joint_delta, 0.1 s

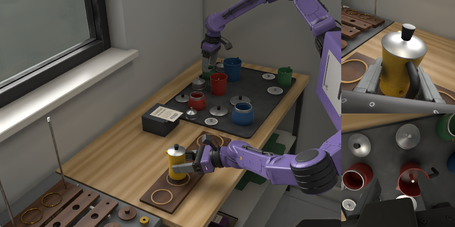R joints 152 48 -4 90 -34 -62 47, 507 -511 149, 12 -6 -99, -50 -86 0, 69. L joints 79 41 69 102 -28 60 92, 638 106 81, 93 -20 -31, -21 -98 0, 54. Torso joints 696. Camera 592 1180 940, 5 -85 -52, -100 -3 -5

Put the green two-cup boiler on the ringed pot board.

R448564510385506476407500 L506521506462523503506490
